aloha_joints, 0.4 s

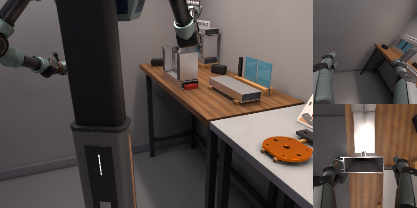R joints 29 12 86 18 -105 62, 591 -289 1107, 18 10 -98, 49 -87 0, 126, tips 0 -75 145, 12 74 147, -12 74 147. L joints -47 25 113 58 17 74, 379 333 1057, 98 0 -20, 8 -94 34, 126, tips 0 75 145, 12 -74 147, -12 -74 147. Torso joints 936. Base. Camera -964 -357 1386, 92 16 -37, 15 -99 -4
[-0.821, 0.433, 1.981, 1.011, 0.296, 1.300, 1.00, 0.000, 0.075, 0.145, 0.012, -0.074, 0.147, -0.012, -0.074, 0.147, 0.513, 0.206, 1.504, 0.307, -1.835, 1.084, 1.00, 0.000, -0.075, 0.145, 0.012, 0.074, 0.147, -0.012, 0.074, 0.147, 0.936, 0.000, 0.000, 0.000]

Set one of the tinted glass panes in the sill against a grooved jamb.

[-0.822, 0.433, 1.981, 1.011, 0.296, 1.300, 1.00, 0.000, 0.075, 0.145, 0.012, -0.074, 0.147, -0.012, -0.074, 0.147, 0.524, 0.389, 1.476, 0.532, -1.845, 0.999, 0.78, 0.000, -0.058, 0.145, 0.012, 0.055, 0.146, -0.012, 0.055, 0.147, 0.936, 0.000, 0.000, 0.000]
